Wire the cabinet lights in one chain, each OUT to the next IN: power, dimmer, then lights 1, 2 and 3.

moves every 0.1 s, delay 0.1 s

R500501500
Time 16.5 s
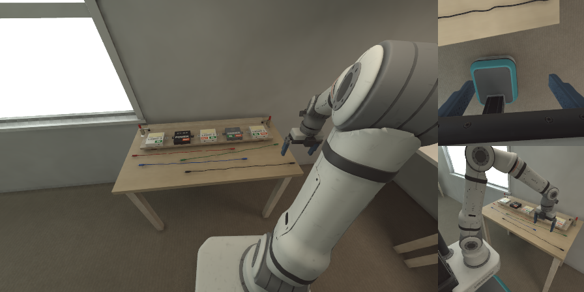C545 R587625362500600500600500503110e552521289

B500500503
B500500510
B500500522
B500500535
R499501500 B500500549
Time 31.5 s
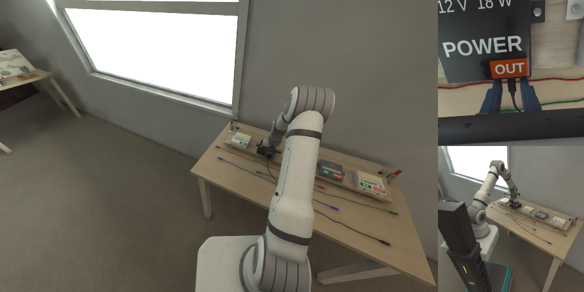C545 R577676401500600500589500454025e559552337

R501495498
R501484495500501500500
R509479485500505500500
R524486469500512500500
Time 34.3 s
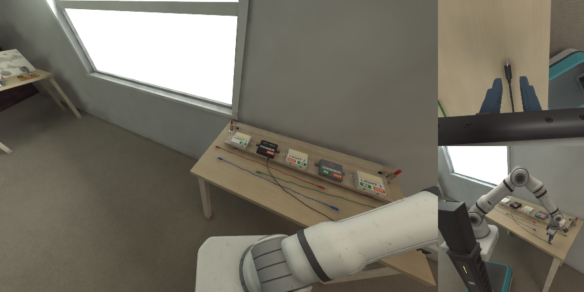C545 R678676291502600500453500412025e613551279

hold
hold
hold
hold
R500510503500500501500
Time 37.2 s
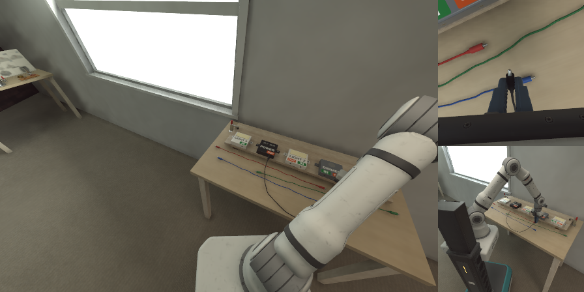C545 R644671342500600499577499436011e595544303

R495512544500484500500
R504513532500493501500
R506510519
R505505507
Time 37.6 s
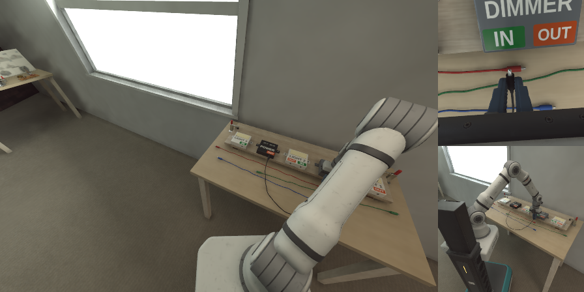C545 R641675358500600499589500454011e594550314

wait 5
R500501500
hold
hold
R500501501499500500500
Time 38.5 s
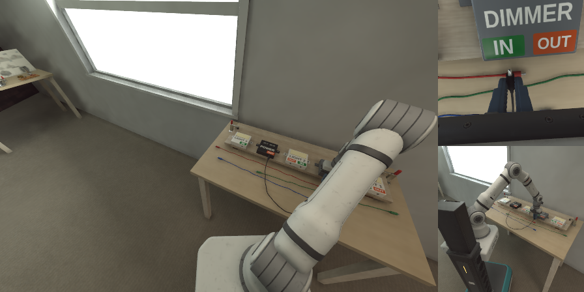C545 R642676360500600500589500454011e595552315

R501500502496500502500
R501500503493500504500
R502500503493500504500
R501500503493500503500
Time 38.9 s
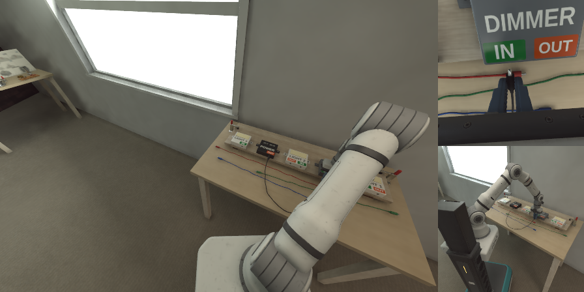C545 R642676361496600493589500454011e595554317

R501500503493500503500
R501500504493500504500
R501500504493500504500
R501500504494500503500
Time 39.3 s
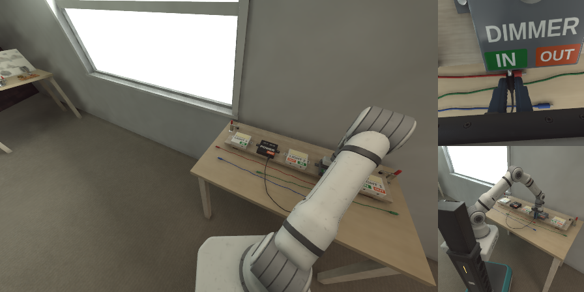C545 R643675362491598483589500454011e597559321

R502500504
R503500505
R503501505
R503501505
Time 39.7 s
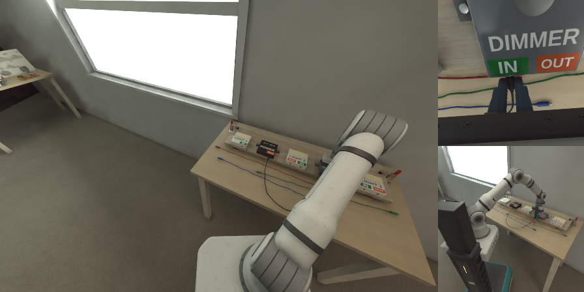C545 R644675364489597479589500454011e598563324

R504501505
R504502507
R505502508
R505502508
